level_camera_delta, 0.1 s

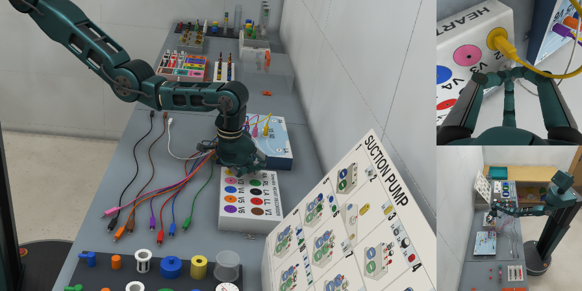R 147 631 1057, 51 73 45, 53 -68 50, 2, tips 0 -3 149, 11 7 151, -11 6 151. Base. Camera 705, 4 48 88, 100 -9 0

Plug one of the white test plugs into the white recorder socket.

R501509502500500501505t500501500i470492479m530492478 B500500500
